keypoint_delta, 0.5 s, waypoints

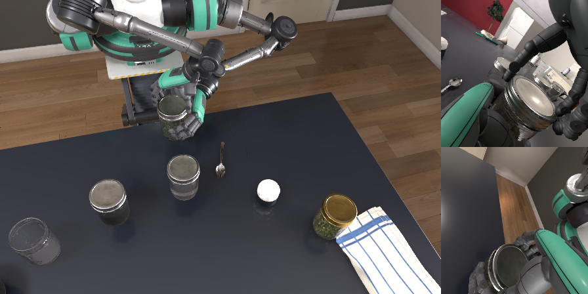R -94 718 669, 0 100 0, -96 0 29, 81, tips 14 0 125, 21 96 125, 4 96 125, -13 91 122, -27 91 109. L -106 785 664, -86 31 -39, -41 1 91, 66, tips 15 -4 124, 21 -84 125, 4 -86 125, -12 -88 121, -27 -88 109. Camera 887, 5 80 59, 100 -6 0

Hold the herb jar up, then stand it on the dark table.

R497501499427501448578501555t504544494i498473499m501485499r501494500l500501500 L500500500506498486494499513t504457493i500525497m500514497r500506500l500505501
